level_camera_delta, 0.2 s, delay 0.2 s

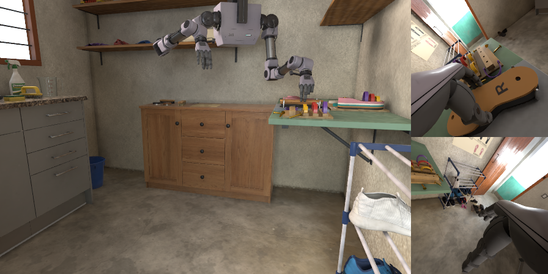R 5 -54 1511, 0 100 0, 22 0 -97, 96, tips 15 -12 123, 26 105 124, 5 106 125, -16 106 122, -40 102 103. L 550 124 1550, 0 100 -1, 24 1 97, 62, tips 15 -7 124, 24 -82 125, 5 -86 125, -12 -43 56, -28 -40 51. Base. Camera 1049, 0 22 98, 100 0 0

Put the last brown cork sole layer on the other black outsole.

R500500500 L500525500500500500485t501483499i499507499m500510499r500500500l500501501
